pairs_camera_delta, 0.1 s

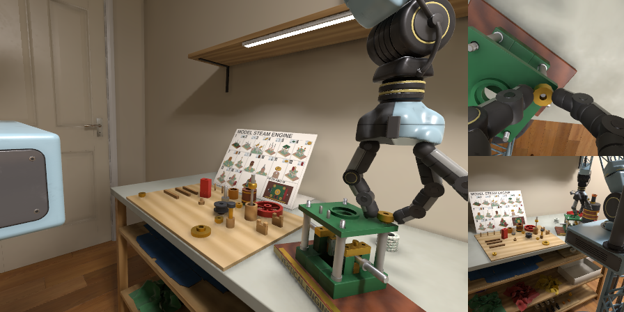R 261 89 384, -1 99 12, 77 9 -63, 19, tips 0 -26 177, 30 125 157, 0 17 177, -30 126 155. Camera 1096, 5 -99 -15

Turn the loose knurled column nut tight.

position x=-2 y=+0 z=+1 rotation rx=-1.3 ry=+24.5 rz=+3.7 grip=-15 thumb thumb_x=+0 thumb_y=+12 thumb_z=-3 index index_x=+0 index_y=+1 index_z=-1 middle middle_x=+0 middle_y=-18 middle_z=-8 ring ring_x=+0 ring_y=+0 ring_z=+0
